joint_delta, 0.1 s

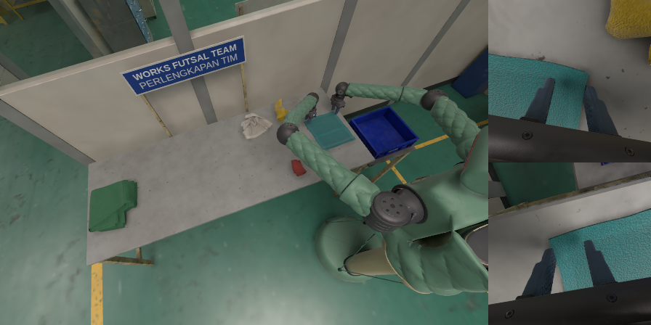R joints 73 29 -89 73 81 -81 -46, 907 -149 840, -8 0 -100, -100 -1 8, 38. L joints 85 22 -109 72 95 -70 -39, 901 77 840, -8 0 -100, 100 2 -8, 38. Torso joints 757. Base. Camera 35 746 2160, 47 -7 -88, -31 -95 -9

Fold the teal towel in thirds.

R498497501494492513496500 L504497490497497517501500 B500500500
